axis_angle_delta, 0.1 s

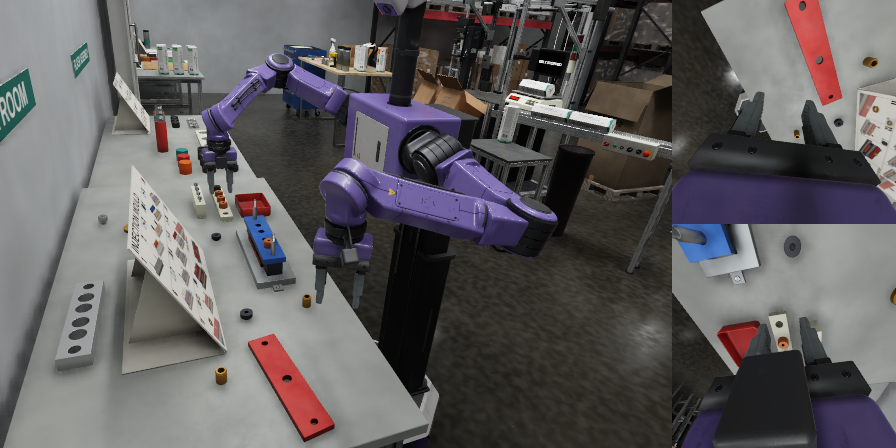R 506 -213 126, 0 0 -100, 100 1 0, 43. L 401 470 179, 0 0 -100, 88 -48 0, 54. Base. Camera 677 1049 635, -37 -82 -44, -93 37 8

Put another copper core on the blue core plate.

right position: -1.3 -6.9 -1.9; rotation: -0.92 0.38 -0.12 0.3
left position: 0.0 0.0 0.0; rotation: 0.99 -0.12 -0.02 0.1
base: 0.0 0.0 0.0
